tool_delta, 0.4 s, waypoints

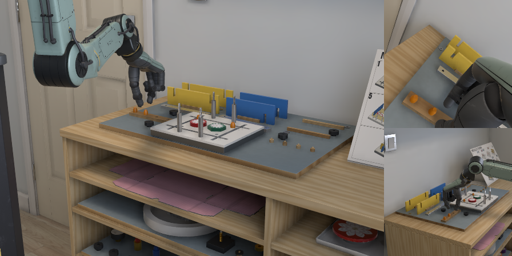R -145 418 1588, 0 100 -1, 61 0 79, 11, tips 19 35 148, 21 78 150, 8 53 89, -13 49 80. Base. Camera 495, 0 31 95, 100 0 0

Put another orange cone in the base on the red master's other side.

R510514527499501499500t500499500i499501500m500499500r500500500 B500500500
